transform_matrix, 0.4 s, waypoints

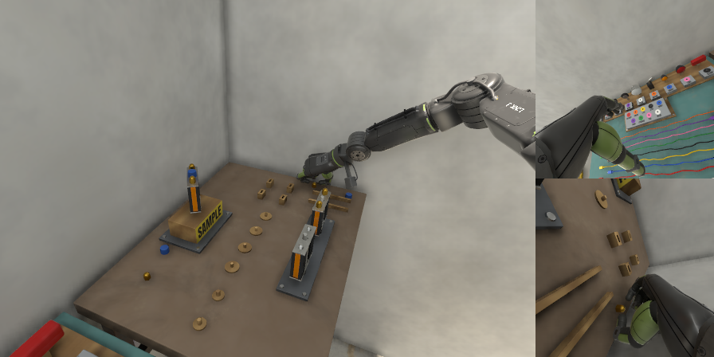R 356 -735 11, 0 -47 -88, 100 2 0, 15, tips 17 26 106, 17 68 107, 6 44 74, -10 40 66, -21 40 59. L 512 319 382, 0 0 -100, -100 0 0, 96, tips 15 12 123, 21 -106 124, 4 -106 125, -13 -107 122, -28 -104 102. Base. Camera 401 137 547, 11 -85 -52, -99 -14 3
right matrix: -0.019 1.000 0.005 0.356 0.883 0.019 -0.469 -0.735 -0.469 -0.005 -0.883 0.011; gripper: 0.015; thumb: 0.017 0.026 0.106; index: 0.017 0.068 0.107; middle: 0.006 0.044 0.074; ring: -0.010 0.040 0.066; little: -0.021 0.040 0.059
left matrix: 0.000 -1.000 -0.002 0.512 -1.000 0.000 0.000 0.319 0.000 0.002 -1.000 0.382; gripper: 0.096; thumb: 0.015 0.012 0.123; index: 0.021 -0.106 0.124; middle: 0.004 -0.106 0.125; ring: -0.013 -0.107 0.122; little: -0.028 -0.104 0.102
base: 0.000 0.000 0.000

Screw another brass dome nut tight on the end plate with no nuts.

right matrix: -0.021 1.000 0.009 0.355 0.882 0.022 -0.470 -0.735 -0.470 -0.002 -0.883 0.001; thumb: 0.018 0.026 0.106; middle: 0.006 0.044 0.075; ring: -0.010 0.040 0.065
